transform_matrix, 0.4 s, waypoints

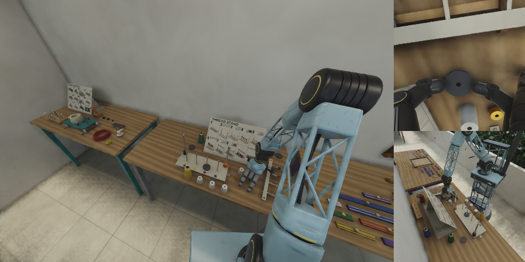R 557 -167 -13, 0 0 -100, -78 63 0, 46, tips 0 -37 160, 30 119 162, 0 32 160, -30 119 162. Base. Camera 25 206 828, 77 3 -64, 3 -100 0
matrix: -0.630 -0.777 0.004 0.557 -0.777 0.630 0.000 -0.167 -0.003 -0.003 -1.000 -0.013; gripper: 0.046; thumb: 0.000 -0.037 0.160; index: 0.030 0.119 0.162; middle: 0.000 0.032 0.160; ring: -0.030 0.119 0.162
base: 0.000 0.000 0.000

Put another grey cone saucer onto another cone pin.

matrix: -0.629 -0.777 0.001 0.557 -0.777 0.629 0.002 -0.167 -0.002 0.000 -1.000 -0.005; gripper: 0.029; thumb: 0.000 -0.032 0.158; index: 0.030 0.112 0.167; middle: 0.000 0.023 0.157; ring: -0.030 0.106 0.170
